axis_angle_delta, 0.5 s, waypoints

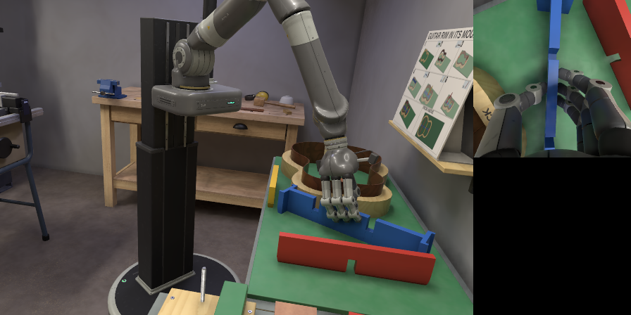R 702 56 922, 39 -1 -92, 13 -99 7, 12, tips 0 -19 175, 30 17 178, 0 16 178, -30 16 177. Base. Camera 1114 -776 1346, -68 66 -32, 68 73 7

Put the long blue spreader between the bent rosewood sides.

position: 0.0 0.0 2.1; gripper: 0.0; thumb: 0.0 2.5 -1.2; index: 0.0 -1.5 -0.6; middle: 0.0 -1.4 -0.5; ring: 0.0 -1.3 -0.5
base: 0.0 0.0 0.0
